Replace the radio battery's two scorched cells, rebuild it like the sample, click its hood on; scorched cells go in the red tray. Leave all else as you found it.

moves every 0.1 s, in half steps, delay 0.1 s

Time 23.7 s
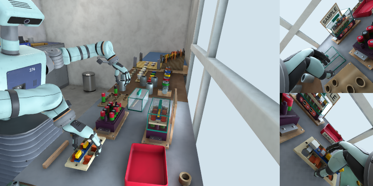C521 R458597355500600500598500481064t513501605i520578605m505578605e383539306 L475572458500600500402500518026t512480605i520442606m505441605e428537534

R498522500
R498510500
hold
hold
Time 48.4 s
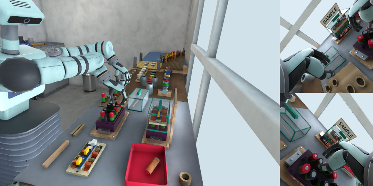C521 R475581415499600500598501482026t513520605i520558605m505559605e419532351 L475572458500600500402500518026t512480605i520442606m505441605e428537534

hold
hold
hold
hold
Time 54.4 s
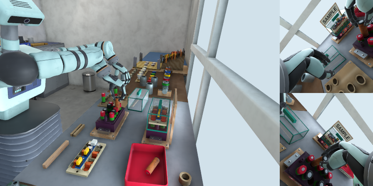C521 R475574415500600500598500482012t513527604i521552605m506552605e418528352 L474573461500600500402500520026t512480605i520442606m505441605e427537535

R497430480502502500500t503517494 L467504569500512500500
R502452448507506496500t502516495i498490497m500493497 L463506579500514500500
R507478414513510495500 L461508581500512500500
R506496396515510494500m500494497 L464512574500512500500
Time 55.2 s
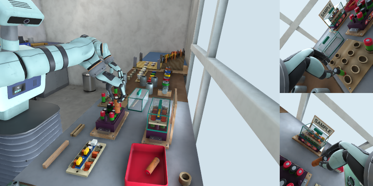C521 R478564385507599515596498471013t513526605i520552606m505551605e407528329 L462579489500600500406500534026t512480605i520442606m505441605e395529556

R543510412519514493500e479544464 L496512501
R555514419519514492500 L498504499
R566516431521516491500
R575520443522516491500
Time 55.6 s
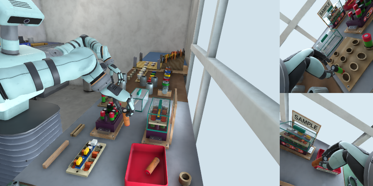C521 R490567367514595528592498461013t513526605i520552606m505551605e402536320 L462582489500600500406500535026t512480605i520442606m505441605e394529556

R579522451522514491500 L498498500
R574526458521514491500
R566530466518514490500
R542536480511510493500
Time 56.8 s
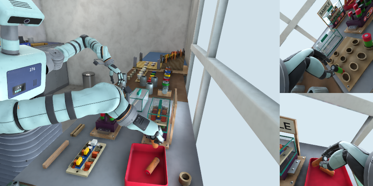C521 R512580355526587543586500449013t512526605i520552606m506552605e408551327 L462582489500600500406500535026t512480605i520442606m505441605e394529556

hold
R496496501 L498496499
R497496503 L497496497
hold
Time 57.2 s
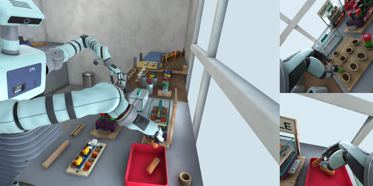C521 R512580355526587543586500449013t512526605i520552606m506552605e408551327 L462582489500600500406500535026t512480605i520442606m505441605e394529556

hold
hold
hold
hold
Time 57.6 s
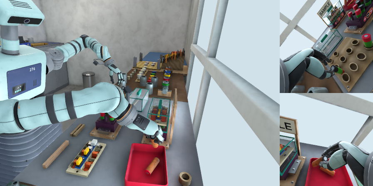C521 R512580355526587543586500449013t512526605i520552606m506552605e408550327 L462582489500600500406500535026t512480605i520442606m505441605e394529556

hold
Rt503515495m499493497
hold
hold
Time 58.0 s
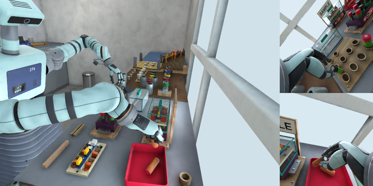C521 R512580355525587543586500449013t512526605i520552606m505552605e408550327 L462582489500600500406500535026t512480605i520442606m505441605e394529556

R496498499
R491508498t501513496i499492497m500495498
R487522497t501511497i499493498m500496498
R491530498t501510497i499494498
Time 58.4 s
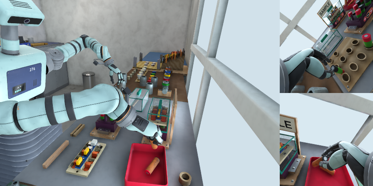C521 R511582355525587543586500449013t513526605i520552605m505551605e408551326 L462582489500600500406500535026t512480605i520442606m505441605e394529556

R495536497500498500500t501509497m500497498
R492532494t501509498m500497499
R489526488t501508498
R488518482i499495498
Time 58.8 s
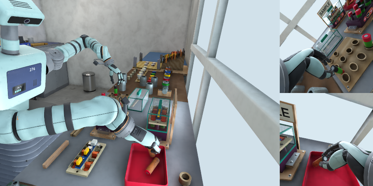C521 R510590354525587543586500450014t513526605i520552605m505552605e407555325 L462582489500600500406500535026t512480605i520442606m505441605e394529556

R485518479
R485522479i499495499
R487524480m500497499
R490524484
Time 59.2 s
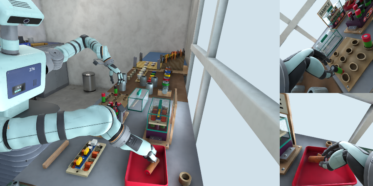C521 R507595349525587543586500449014t513526605i520552605m505552605e403558321 L461582489500600500406500535026t512480605i520442606m505441605e394529556

R491524488t500508498
R492520494
R494520493
hold
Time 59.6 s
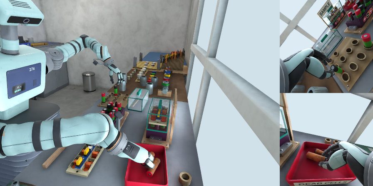C521 R506599348526586543586499450015t513525605i520552605m506552605e402560320 L461582489500600500406501535026t512480605i520442606m505441605e395529556

hold
hold
hold
hold
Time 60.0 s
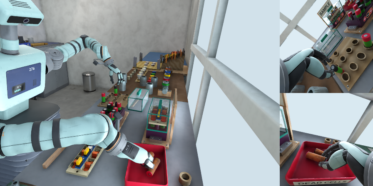C521 R506599347526587543586498450015t513524605i520552605m506552605e402560320 L461582489500600500406500535026t512480605i520442606m505441605e395529556

hold
hold
hold
hold
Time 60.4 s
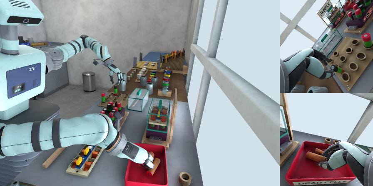C521 R506599347526587543586498450015t513524605i520552605m506552605e402560320 L461582489500600500406500535026t512480605i520442606m505441605e395529556

hold
L501506494500500502500t500502500i500498500m500498500
L502516489
L502520491
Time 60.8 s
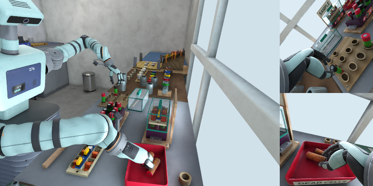C521 R506599347526587543586498450015t513524605i520552605m506552605e402560320 L461584489499600500406500535027t512480605i520441606m505441605e395530556

L501520496
L500516498
L500508498
L500502498
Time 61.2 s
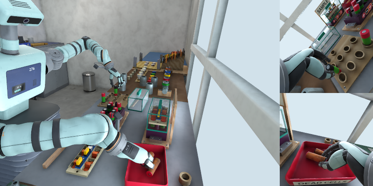C521 R506599347526587543586498450015t513524605i520552605m506552605e402560320 L462588488499600500406500535029t512481605i520440606m505439605e397532556

L500502498
hold
hold
hold
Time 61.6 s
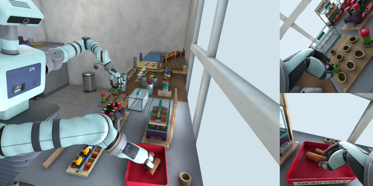C521 R506599347526587543586498450015t513524605i520552605m506552605e402560320 L462589488499600500406500535029t512481605i520440606m505439605e397532556

hold
hold
L501498496
L503498495
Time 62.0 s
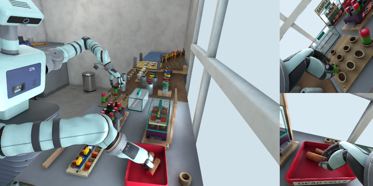C521 R506599347526587543586498450015t513524605i520552605m506552605e402560320 L462589488499600500406500535029t512481605i520440606m505439605e397532556

hold
L499496496
hold
hold
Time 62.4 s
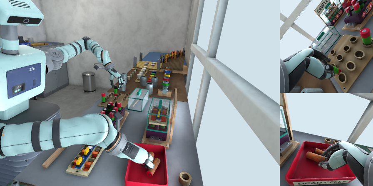C521 R506599347526587543586498450015t513524605i520552605m506552605e402560320 L462589488500600500406500535029t512481605i520440606m505439605e398532556

hold
hold
hold
hold
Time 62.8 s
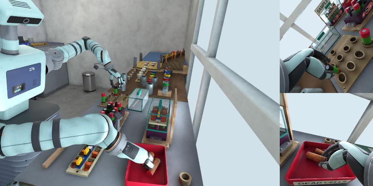C521 R506599347526587543586498450015t513524605i520552605m506552605e402560320 L462589488500600500406500535029t512481605i520440606m505439605e398532556

hold
hold
hold
hold
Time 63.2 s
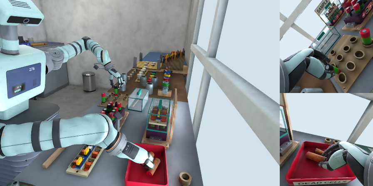C521 R506599347526587543586498450015t513524605i520552605m506552605e402560320 L462589488500600500406500535029t512481605i520440606m505439605e398532556

hold
Rt499509498i499497499
hold
Rt499507498m500498499 Lt500497500i500503500m500502500
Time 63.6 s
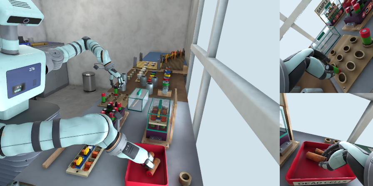C521 R506599347526587543586498450015t513524605i520552605m506552605e402560320 L462589488500600500406500535029t512481605i520440606m505439605e398532556

Rt500503500i500499500m500499500 L500500498502502500500t500494500i500506500m500505500
R500510498t501500500i500501500m500501500 L498500499i500506500m500505500
Rt500499500m500502500 Lt500495500i500506500m500505500
R498506499t500499499i500502500m499503500 Lt500495500i500506500m500505500
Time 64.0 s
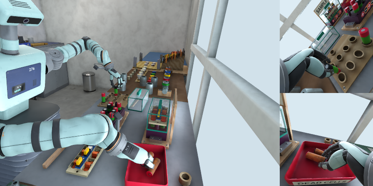C521 R506599347526587542586499450017t513522606i520552605m506551605e402560320 L462589488500600500407500536020t512477605i520445606m505444605e397532556

R497490497t500499499i500503500m500504500 Lt500495500i500506500m500505500
R496470493t500496499i500506500m500507501e500492498 Lt500500499i500507500m500501500
R488438494t500497500m499506501 Lt501495499i499502499m500502499
R476416502498498500500t500499500i500503500m499503500 L496498501t501489497i499503498m500503498
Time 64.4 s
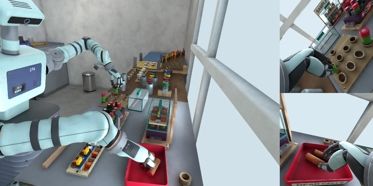C521 R505595346525587543586500449024t513520605i520557605m506556605e402559320 L462589488499600501407499536015t512477605i521451606m505447606e397532556

R458414520486492503500m499501500 Lt502485496i499504498m500505498
R441426538478484509500 Lt501488496i499504498m500504498
R428442544474480510500 Lt501489497i499506498m499505498
R418456544472480513500 Lm499506498
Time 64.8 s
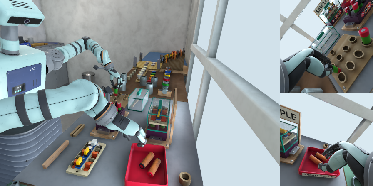C521 R495578351519592534590497456026t513520605i520558605m505558605e398548316 L462589488500600500407500536013t513474604i520449606m506446605e397532556

R409468540472480513500 L498490499
R403478535472480513500 L498480499
R400486530474480512500 L498470499t501489497
R402492527476482512500 L500462498t501488497
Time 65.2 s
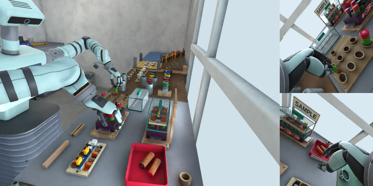C521 R475573359508598516595497470026t513520605i520558605m505558605e392537312 L462587488500600500407499536013t513474604i520450605m505447605e397531556

R417496522478486509500 L501446485500498498500t501487496i499507498m500506498
R436496515483488508500 L503432469t501486495m500507497
R459498510489492507500 L507434443500496500500
R479500505495496505500 L512444421500492500500e592520454
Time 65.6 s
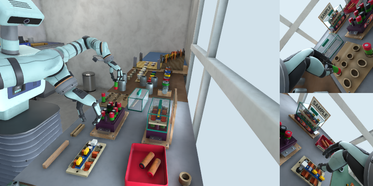C521 R459572363502600501598498480026t513520605i520558605m505558605e386531309 L462575483500600500406500534013t513473604i521450606m505447605e399530555

R490500502499498502500 L516454410500492500500t501486496i498507497
R496498499 L514460404500492500500
L512472403500492500500
L512482401501492498500
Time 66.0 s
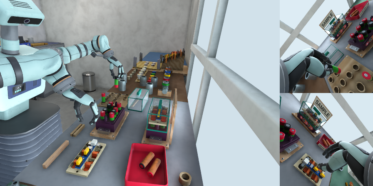C521 R457572363501600500598499482026t513520605i520558605m505558605e386530309 L466566463499600500404499528013t512474604i520450605m505447605e419533543

L514490400500494498500
L516496400500494498500
L516500400500492498500
L514502400498494499500
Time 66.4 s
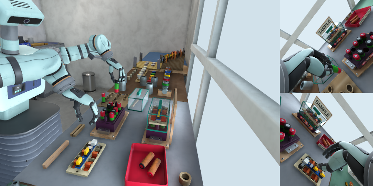C521 R457572363500600500598500482026t513520605i520558605m505558605e386530309 L470564441500600501403500523013t512474604i520450605m505447605e435532522

L513504409498494499500
L513504417
L509506432500498500500
L507510449
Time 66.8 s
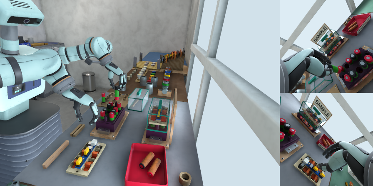C521 R457572363500600500598500482026t513520605i520558605m505558605e386530309 L473566421500600501402500519013t512474604i520450605m505447605e442531501

L505508470498500499500
L503504485
hold
hold
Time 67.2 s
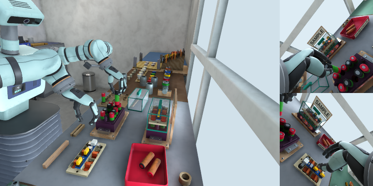C521 R457572363500600500598500482026t513520605i520558605m505558605e386530309 L474568414500600501402500519013t512474604i520450605m505447605e443532493

hold
hold
hold
hold
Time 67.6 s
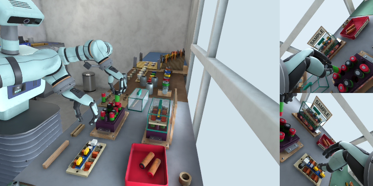C521 R457572363500600500598500482026t513520605i520558605m505558605e386530309 L474568415500600501402500519013t512474604i520450605m505447605e443532493

R499498504 L497496505
hold
hold
hold
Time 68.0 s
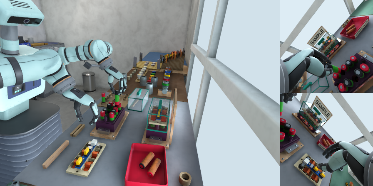C521 R457572363500600500598500482026t513520605i520558605m505558605e386530309 L474568415500600501402500519013t512474604i520450605m505447605e443532494

hold
hold
hold
hold
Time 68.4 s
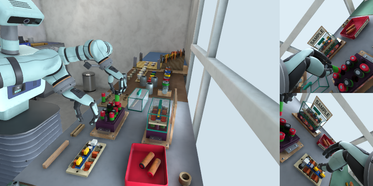C521 R457572363500600500598500482026t513520605i520558605m505558605e386530309 L474568415500600501402500519013t512474604i520450605m505447605e443532494

hold
hold
hold
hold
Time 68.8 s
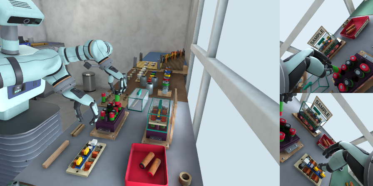C521 R457572363500600500598500482026t513520605i520558605m505558605e386530309 L474568415500600501402500519013t512474604i520450605m505447605e443532494

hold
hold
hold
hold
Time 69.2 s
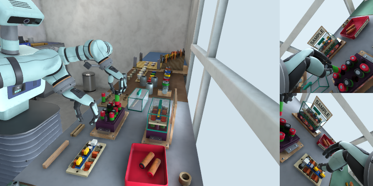C521 R457572363500600500598500482026t513520605i520558605m505558605e386530309 L474568415500600501402500519013t512474604i520450605m505447605e443532494

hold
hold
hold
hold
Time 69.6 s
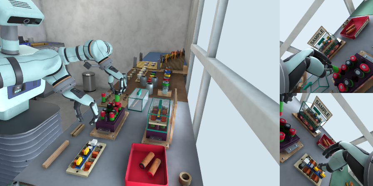C521 R457572363500600500598500482026t513520605i520558605m505558605e386530309 L474568415500600501402500519013t512474604i520450605m505447605e443532494

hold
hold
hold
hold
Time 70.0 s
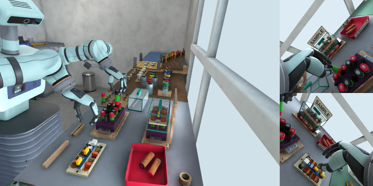C521 R457572363500600500598500482026t513520605i520558605m505558605e386530309 L474568415500600501402500519013t512474604i520450605m505447605e443532494

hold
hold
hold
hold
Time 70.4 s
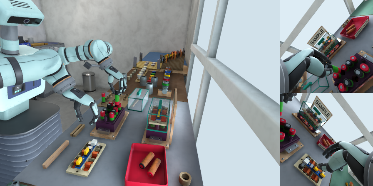C521 R457572363500600500598500482026t513520605i520558605m505558605e386530309 L474568415500600501402500519013t512474604i520450605m505447605e443532494

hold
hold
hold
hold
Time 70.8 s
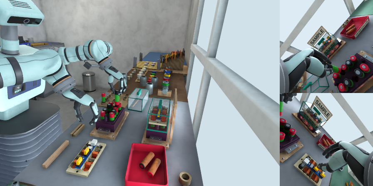C521 R457572363500600500598500482026t513520605i520558605m505558605e386530309 L474568415500600501402500519013t512474604i520450605m505447605e443532494

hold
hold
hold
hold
